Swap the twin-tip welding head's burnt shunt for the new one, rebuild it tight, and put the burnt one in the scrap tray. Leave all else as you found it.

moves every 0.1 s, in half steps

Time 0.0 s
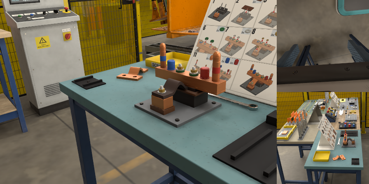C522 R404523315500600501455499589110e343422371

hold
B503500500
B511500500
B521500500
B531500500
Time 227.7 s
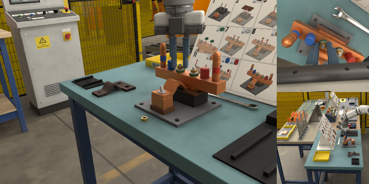C522 R524546404500600500598500478017e439450407

R500500500498376500500
R500500500500376500500
R500500500500378502500
R500498500498378500500
R500500500498376500500
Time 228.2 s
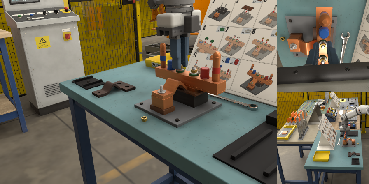C522 R524546404500600500565500576017e439450407

R500500500500376500500
R500500498500376502500
R500500500498376500500
R498498500498378500500
R498498500498378500500
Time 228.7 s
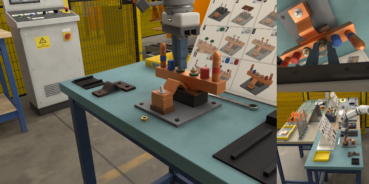C522 R524546404500600500462500592017e439450407

R500500500500376500500
R500500500500376500500
R500500500498376500500
R500498500498378500500
R500500500498378500500
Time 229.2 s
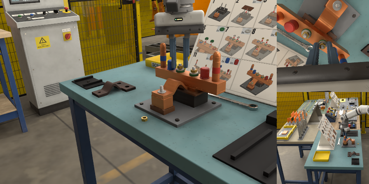C522 R524546404500600500402500519017e439450407

R500500500500376500500
R500500500500384500483
R500498500500424500500
hold
hold
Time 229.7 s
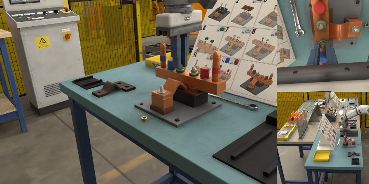C522 R524546404500600500423500437012e439450407

hold
hold
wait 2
R500500498500548500500
R500500498500596500500
R500500498500622500500
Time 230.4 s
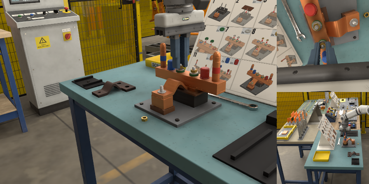C522 R524546404500600500406500465012e439450407

R500500498500622500500
R498500498500622500500
R498500498502624500500
R498500498502624500500
R498500498500624500500
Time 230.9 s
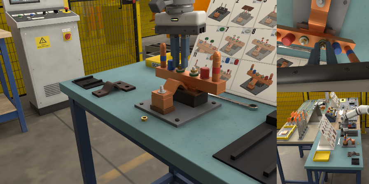C522 R524546404500600500425500567012e439450407

R498500498500624500500
R498500498500624500500
R498500498500622500500
R498500500502622500500
R498500500502624500500
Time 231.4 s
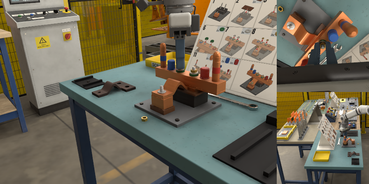C522 R524546404500600500514500599012e439450407

R498500500502624500500
R498500500502622500500
R498500500502622500500
R498500500502624500500
R498500500502624500500
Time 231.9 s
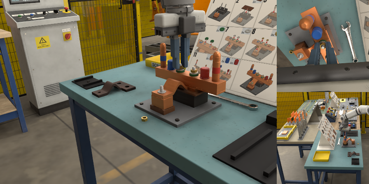C522 R524546404500600500597500523012e439450407

R498500500502624500500
R498500500502624500500
R498500500500624500500
R498500500500622500500
R500500500500622500500
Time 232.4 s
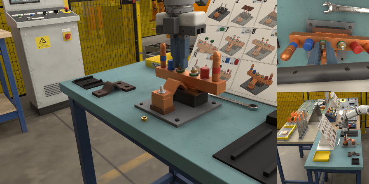C522 R524546404500600500565500424012e439450407

R500500500500616498510
R500500500500576498505
R500500500500530500500
hold
R500500500500492500500
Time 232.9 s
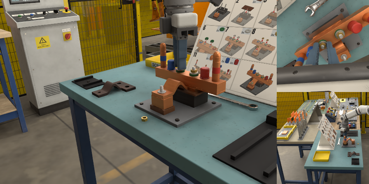C522 R524547404500600500516500401017e439450407

R500500500500452500500
R500498500500406500500
R500498500500382500500
R498500500500378500500
R498500500500376500500
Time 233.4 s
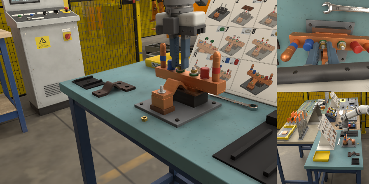C522 R524547404500600500579500439017e439450407

R500500500500376500500
R500498498498376500500
R500498498498376500500
R500498500500376500500
R500500500500378502500
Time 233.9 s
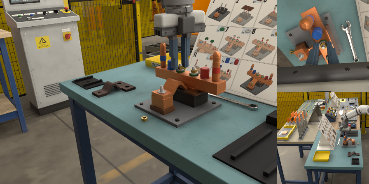C522 R524546404500600500590500543017e439450407

R500500500498378500500
R500500500498376500500
R500500500500376500500
R500500500500376502500
R500500500498378500500
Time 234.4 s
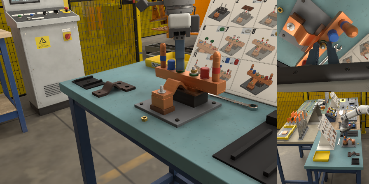C522 R524547404500600501504499600017e439450407

R500498500498378500500
R498498500498376500500
R500500500500376500500
R500500500500376500500
R500500500498376500500
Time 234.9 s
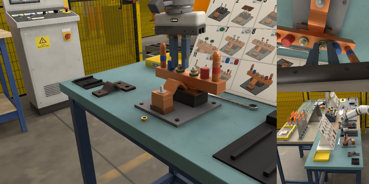C522 R524546404500600500413500550017e439450407

R500500500498376500500
R500500500498378500500
R500498500500378500500
R500500500500384500483
R500500500500424500500
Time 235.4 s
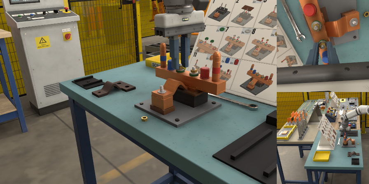C522 R524546404500600500415500448017e439450407

hold
R500498500500496500500
hold
hold
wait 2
R498498500500546500500
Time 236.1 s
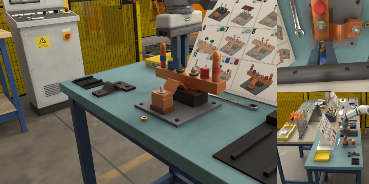C522 R524547404500600500421500439012e439450407

R498498500500592500500
R498498500500616500500
R498498500500616500500
R498498500502616500500
R498498500502618500500
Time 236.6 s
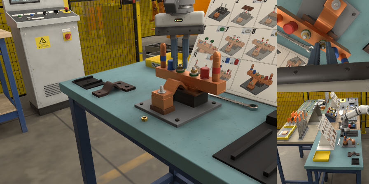C522 R524547404500600500406500534012e439450407

R498498500502618500500
R498498500500618500500
R498498500500618500500
R498498500502618500500
R498498500502616500500
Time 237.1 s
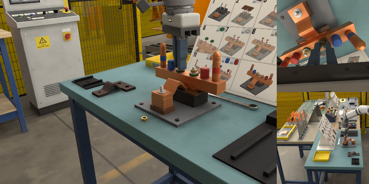C522 R524547404500600500482500598012e439450407

R498498500502616500500
R498498500500618500500
R498498500502618500500
R498498500502618500500
R498498500502618500500
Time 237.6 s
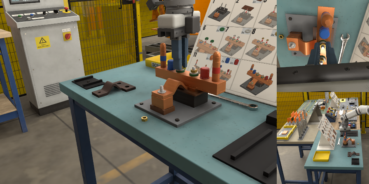C522 R524547404500600500568500573012e439450407

R498498500500618500500
R498498500500616500500
R498498500502616500500
R498498500502616498500
R498498500500602498500
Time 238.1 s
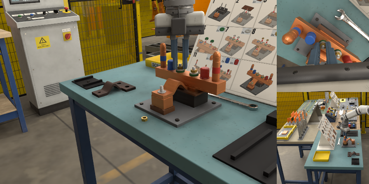C522 R524547404500600500598500479012e439450407

R498498500500586500500
R498498500500576500500
R498498500502576500500
R498498500502576500500
R498498500500572500500
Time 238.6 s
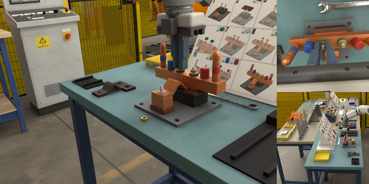C522 R524547404500600500557500418012e439450407

R498498500500546500500
R500498500500520500500
hold
hold
R500498500500534500500
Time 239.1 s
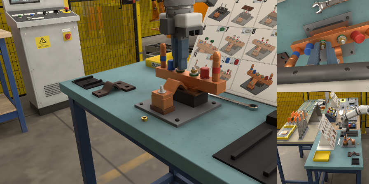C522 R524547404500600500543500410013e439450407

R500498500500562500500
R500498500500552500500
hold
hold
hold
R498498500500502500510
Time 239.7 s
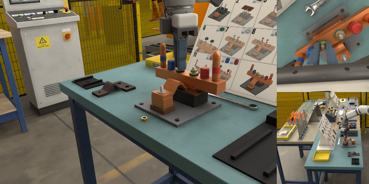C522 R524547404500600500517500401014e439450407

R498498500500502500505
hold
hold
R500490500
R500474500
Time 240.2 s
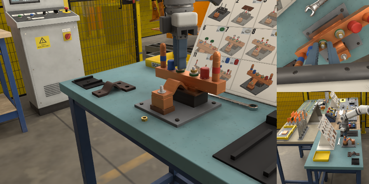C522 R524545404500600500516500401019e439450407

R495460493500478500500
R483458484500438500500
R473468472500404500505
R464482463500386500500
R459494460500380500500
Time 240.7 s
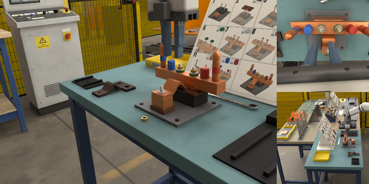C522 R518538398500600500575500434024e433444405

R459502458498378500500
R459508458498376502500
R461516459498376502500
R461522459500378502500
R464528463500378500500
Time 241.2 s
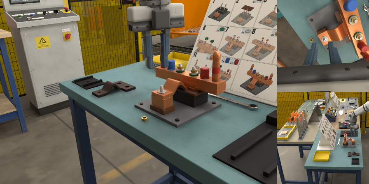C522 R508541388500600500594500535024e427440401

R466532465498378500500
R469538468498378500500
R473544472498378502500
R478550477500376502500
R483552484500376500500
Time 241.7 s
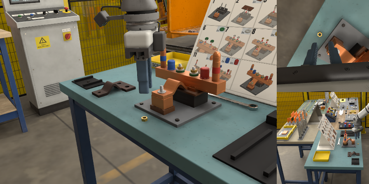C522 R501553380500600501512499599024e427440397

R488554488498378500500
R491554493498390500500
R495550497498410500500
R498536498500440500500
R500516498500472500500
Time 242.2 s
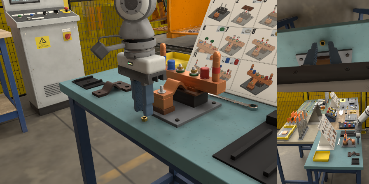C522 R500564379500600500441500581024e431444395

R500504500500492500500
R500500500
hold
R500504500
R500512500
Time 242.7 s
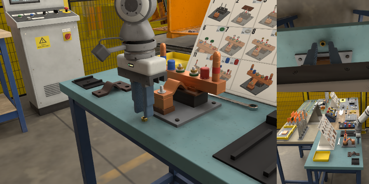C522 R500565379500600500439500579024e432444395

R500520500500502500500
R500522500
R500516500
hold
hold
R500502500500500500476
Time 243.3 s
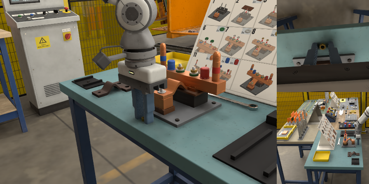C522 R500569379500600500439500579024e433446394

hold
hold
hold
hold
hold
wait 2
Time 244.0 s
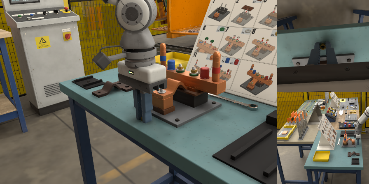C522 R500569379500600500439500579012e434446394

R502482498500470500500
R502462500500436500500
R502448502500408500500
R505444505498394500500
R509446507498388500500
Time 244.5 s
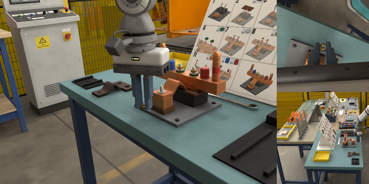C522 R500561379500600500410500543012e430443396

R514446510500386500500
R518450513500386500500
R527456518500386500500
R534470523500386500500
R536484527500388500500
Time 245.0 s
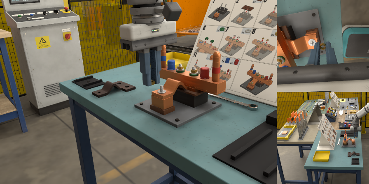C522 R506548383500600500422500438012e428441398

R530506522500406500500
R519520515498428500500
R509520507500460500500
R504508501500484500500
hold
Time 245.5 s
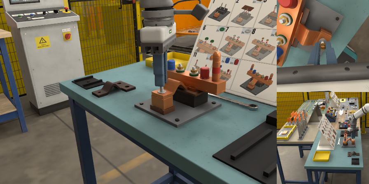C522 R511551387500600500464500407012e432444399

hold
R498508500
R498514500
hold
hold
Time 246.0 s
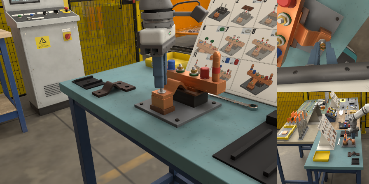C522 R510551387500600500465500406012e432444399

R502506502
R502504502
hold
R502500500
hold
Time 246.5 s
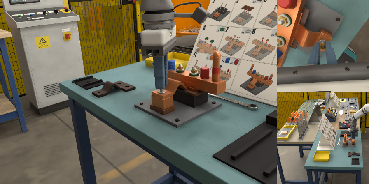C522 R511552387500600500464500407012e433445399

hold
hold
R498506500
R498512500500508500500
R498512498500546500500
R498504498500590500500
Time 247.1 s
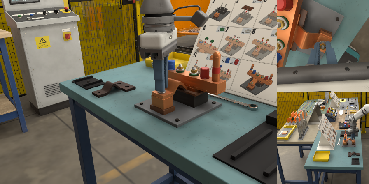C522 R511554387500600500454500411012e433445399

R498502498500614498500
R498502498500618500500
R498502498502620500500
R498502498502620500500
R498502500500620500500
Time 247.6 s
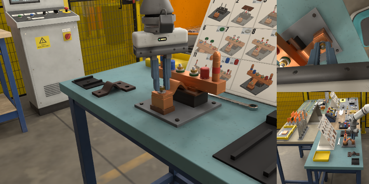C522 R511554387500600500400500494012e433445399

R498502500500620500500
R498502500502620500500
R498502500502620500500
R498502500502620500500
R498502500500620500500
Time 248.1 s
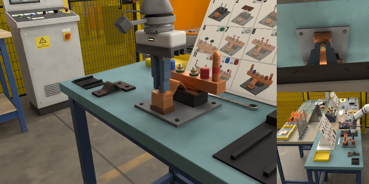C522 R511554387500600500445500584012e433445399

R500502500500620500500
R500502500502620500500
R500502500502618500500
R500502500502618500500
R500502500502620500500
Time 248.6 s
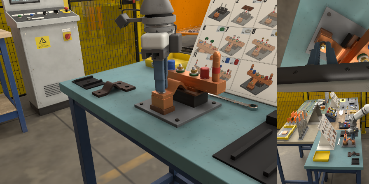C522 R511554387500600500535500594012e433445399

R500502500502620500500
R500502500502620500500
R498502500500620498500
R498502500500620498500
R498502500502620500500
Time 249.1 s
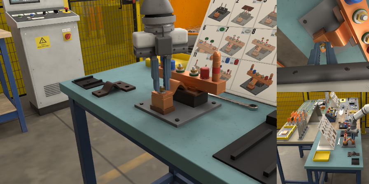C522 R511554387500600500600500505012e433445399

R498502500502620500500
R498502500502620500500
R498502500502620500500
R498502498502620500500
R498502498500618500500
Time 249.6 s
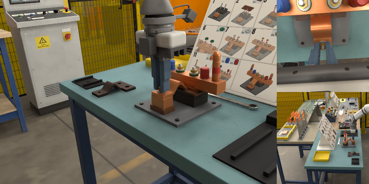C522 R511554387500600500554500416012e433445399

R498502498500612500510
R498502498500574500505
hold
hold
R500498500500492500500
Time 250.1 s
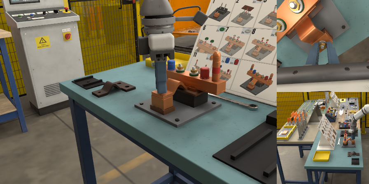C522 R511554387500600500504500400017e433445399

R500498500500452500500
R500498500500408500500
R500500500500382500500
R500500500500376500500
R500500500498376500500
